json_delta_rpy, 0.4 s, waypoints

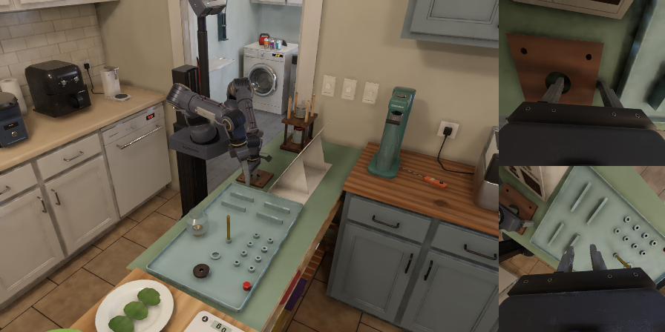R 513 -498 1097, 14 14 -98, 70 -71 0, 31. L 413 -253 874, 0 0 -100, 4 -100 0, 69. Base. Camera 1088 -1524 1817, -41 75 -51, 87 48 2

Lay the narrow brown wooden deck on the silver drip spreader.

{"right": {"position": {"x": -0.2, "y": 0.0, "z": 0.1}}, "left": {"position": {"x": -0.1, "y": -0.6, "z": -0.2}, "rotation": {"roll": -0.1, "pitch": 0.1, "yaw": 0.0}, "grip": 0.26}, "base": {"forward": -0.1, "left": 0.1, "turn_left": 0.0}}
